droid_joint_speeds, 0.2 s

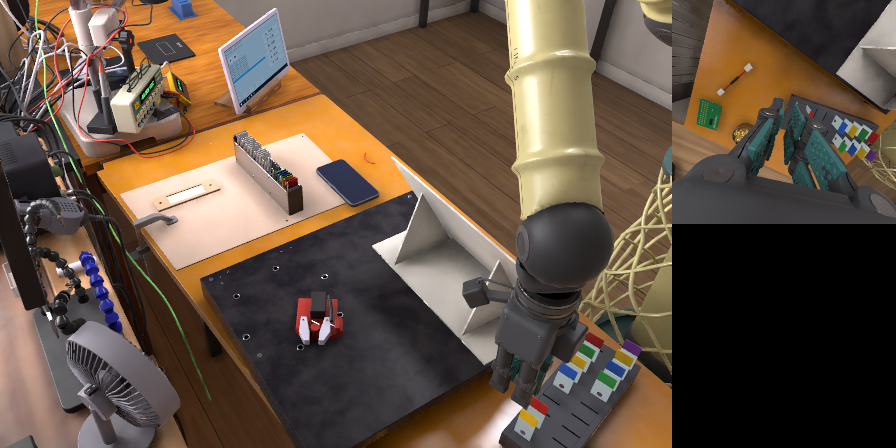R joints 130 11 36 103 -48 -48 136, 720 -11 180, 0 -1 -100, -99 -16 0, 12. Torso joints 605. Base. Camera 1157 195 824, -46 -59 -67, -78 62 -1

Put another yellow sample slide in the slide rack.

[0.03, -0.11, -0.06, 0.27, -0.10, 0.30, 0.41, 0.89, -0.003, 0.000, 0.000, 0.00]
